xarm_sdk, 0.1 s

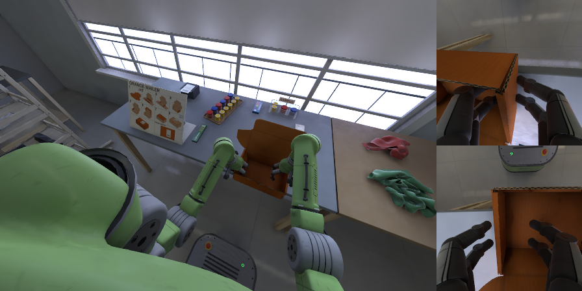R 508 -127 850, 1 -4 -100, 0 100 -4, 64, tips 18 -38 146, 18 43 147, -18 42 147, -18 -38 147. L 493 89 810, 30 -25 -92, 9 97 -23, 22, tips 18 18 145, 18 -20 145, -18 -17 144, -18 18 145. Base. Camera 101 31 1494, 56 26 -79, 41 -91 0
right.set_servo_cartesian([508.0, -126.6, 850.3, -177.5, 0.4, -179.8])
right.set_gripper_position(433)
right.move_thumb(18.5, -37.7, 146.3)
right.move_index(18.4, 42.7, 147.0)
right.move_middle(-18.4, 42.3, 147.0)
right.move_ring(-18.4, -37.8, 146.5)
left.set_servo_cartesian([493.1, 89.3, 809.7, -165.8, 18.1, 179.3])
left.set_gripper_position(151)
left.move_thumb(18.4, 18.2, 144.8)
left.move_index(18.4, -20.2, 144.8)
left.move_middle(-18.4, -16.9, 144.4)
left.move_ring(-18.4, 17.8, 144.7)
base.move(0.0, 0.0, 0.0)

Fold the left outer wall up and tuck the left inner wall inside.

right.set_servo_cartesian([500.4, -134.5, 890.6, -179.7, 2.7, -179.9])
right.set_gripper_position(405)
right.move_thumb(18.5, -37.0, 146.3)
right.move_index(18.4, 38.8, 146.4)
right.move_middle(-18.4, 37.7, 146.3)
right.move_ring(-18.4, -38.5, 146.5)
left.set_servo_cartesian([492.9, 89.4, 809.8, -165.9, 18.0, 179.2])
left.set_gripper_position(50)
left.move_thumb(18.4, 9.2, 141.8)
left.move_index(18.4, -3.2, 138.8)
left.move_middle(-18.4, -1.9, 138.4)
left.move_ring(-18.4, 1.8, 138.7)
base.move(0.0, -0.1, 0.0)
